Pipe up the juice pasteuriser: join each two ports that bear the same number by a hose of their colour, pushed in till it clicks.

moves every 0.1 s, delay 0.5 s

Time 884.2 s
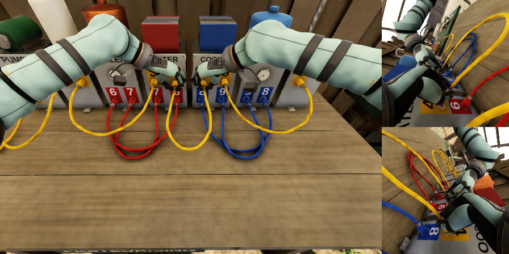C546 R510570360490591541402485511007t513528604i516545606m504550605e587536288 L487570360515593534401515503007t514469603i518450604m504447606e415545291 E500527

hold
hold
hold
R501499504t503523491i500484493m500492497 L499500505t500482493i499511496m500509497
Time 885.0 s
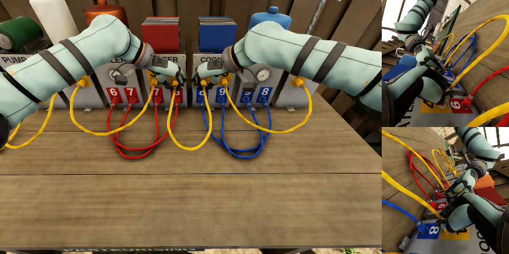C546 R510571361490591541402485511007t513527604i516545606m504550605e586536289 L487570361515593534401515503007t515469603i518450604m504447606e416545291 E500527

R503503514 L497503514
R503504514 L497504515
R504504513t501530486i497479490 L496504514
L497504511
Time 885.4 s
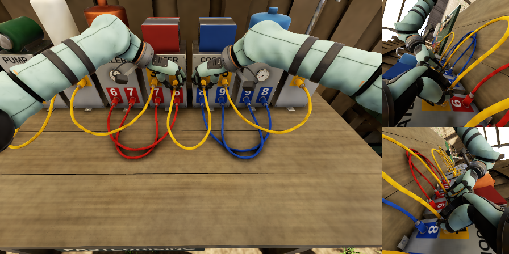C546 R510571363490591541402485511007t514528604i518544605m504550605e585537290 L487570363515593534401515503007t516468603i520451604m504447606e418546293 E500527

hold
hold
hold
L496504510
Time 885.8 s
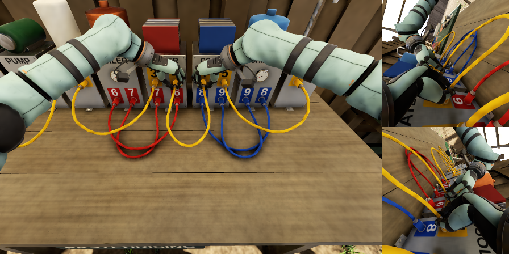C545 R510571366490591540402485510007t517528604i519545606m504550605e582539293 L487570366516593534401515503006t519467603i519450605m504447606e421546295 E500527

R502503506t499527488i497480490 L498502505t497479490i498516493m500511495e496495498
R501501500t499525489i497481491m500490496 L499501500t497481492i498515494m500511496
R501500497t499524490i498482492 L500499497t497483493i498514495m500510496
R500498496t500523491i497483492 L500498495i498513495
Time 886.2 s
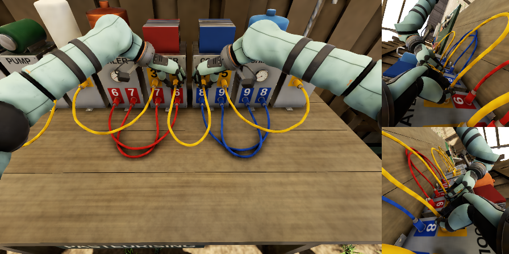C545 R510571367490591540402485509007t517528604i518545606m503550606e582540294 L487570367516593534401515504006t519467603i519449605m504447606e422547296 E500527

R500498496m501491496 Lt497483493i498512495
Rt501522491 Lt498483493
Ri498484493
Lt498484494i499511496
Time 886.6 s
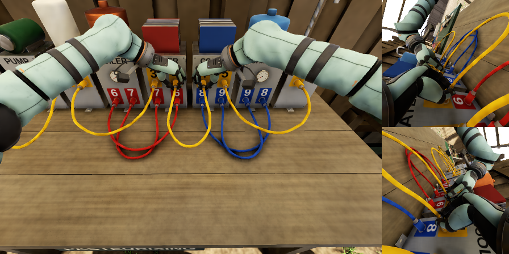C546 R510571364490591541402485510007t515528604i519545606m503550606e584538290 L487570364515593534401515503007t518467603i519450605m504447606e419545293 E500527

Rt501521492i498485494 Lm500509497
Rt501515495i500491496m501495498 Lt498490496i499507497m500506497
Rt500504498i501502499m501502499 Lt497501499i500499499m500501498
Rt499496500i501511499m500506500 Lt496509500i500494500m500497499
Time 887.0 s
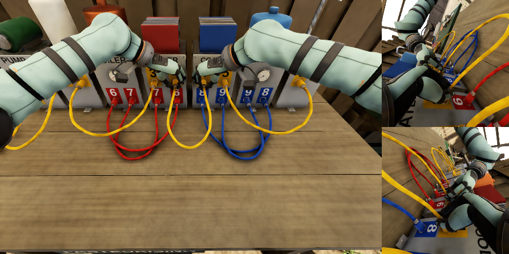C546 R510570362490591541402485511007t514527605i519544606m503550606e585537289 L487570363515593534401515502007t517468603i518450605m504447606e418544291 E500527

Rt499494500i501512499m500506500 Lt496510501i500494501m500496500
Rt499494500i501511499m500506500 Lt496510501i500494501
Rt500496500i500505500m500502500 Lt499505501i500498501
Rt500499500i500501500 Lt500501500
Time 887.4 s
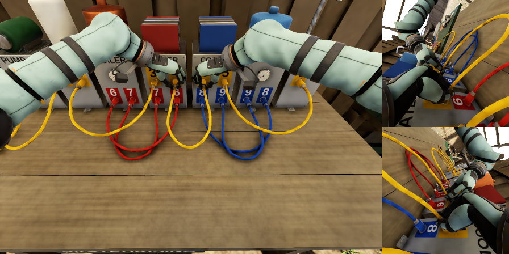C546 R510570362490591541402485511008t513527605i517545606m503550606e585537289 L487570362515593534401515502008t516468604i518450605m503447606e418544291 E500527

hold
L500498498
R500497498 Lm500501500
R500496498 L500497498
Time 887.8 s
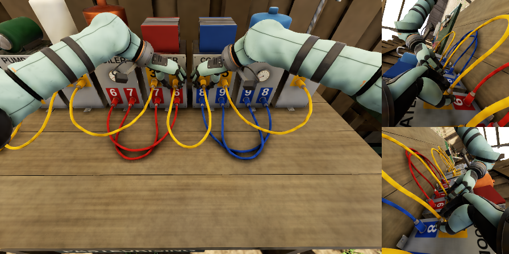C546 R510570362490591541402485511022t512522604i518557605m503557605e586537289 L487570363515593534401515502022t512478604i518443605m503443605e417544291 E500527

R500495498 L500495498
R501490496 L499490496
R502483493 L498483493
R504475485e507486494 L496475485
R507471477e513482490 L494470477
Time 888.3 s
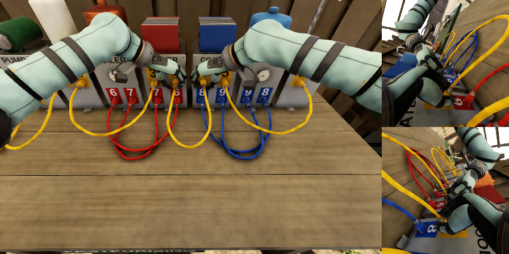C546 R510570362490591541402485511022t512522604i518557605m503557605e585537289 L487570362515593534401515502023t512478604i518443606m503443605e417544291 E500527

R512474466e522485485 L489474466
R516481457e530487479 L485480457
R518486454e532489476 L482486454
R519490454e530492474 L481490454
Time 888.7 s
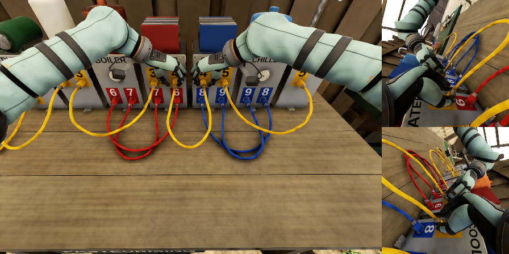C546 R510566361490591541402485511022t512522604i518557605m503557605e586535288 L487566361515593534401515502022t512478604i518443606m503444605e416542290 E500527

R518492459e526493475 L483492459
R516494464 L485493464
R511496473 L489495473
R507497483 L493497483
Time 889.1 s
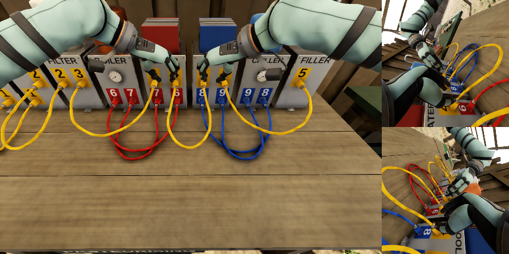C546 R516555345490590541402484511022t512522604i518557605m503557605e601525277 L481555345515593535401515502022t512478604i518443606m503444605e400535281 E500527

R504498492 L496498492
hold
hold
hold
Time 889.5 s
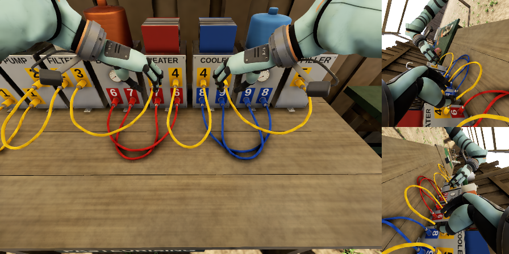C546 R523552329490590542402484511022t512522604i518557605m503557605e610522268 L474552330515593535401515502022t512478604i518443606m503444605e390533273 E500527

hold
hold
R500498499
R500498499
